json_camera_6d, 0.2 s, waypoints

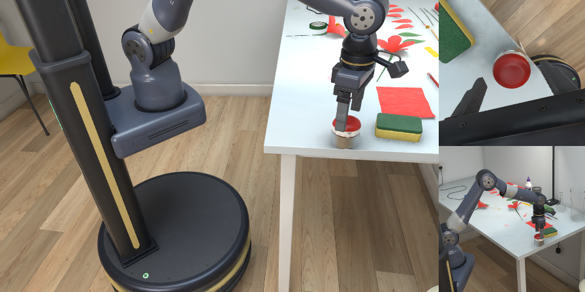R 289 -69 751, 9 79 60, -59 53 -61, 86. Camera 1236, -9 -80 -60
{"arm": {"position": [0.289, -0.069, 0.751], "rotation": [0.801, 0.304, -0.516, -0.593, 0.526, -0.609], "gripper": 0.086}}

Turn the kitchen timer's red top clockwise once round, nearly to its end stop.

{"arm": {"position": [0.291, -0.049, 0.767], "rotation": [0.803, 0.295, -0.518, -0.589, 0.527, -0.613], "gripper": 0.075}}
